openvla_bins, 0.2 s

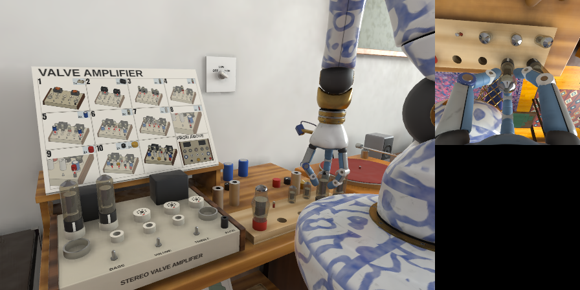R 268 90 690, -1 97 25, 100 0 5, 24, tips 0 -21 146, 17 10 146, -17 10 146. Base. Camera 1151, 1 -97 -25

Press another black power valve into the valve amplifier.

128 117 125 128 128 128 17 128 128 128 128 128 128 128 128 128 128 128 128
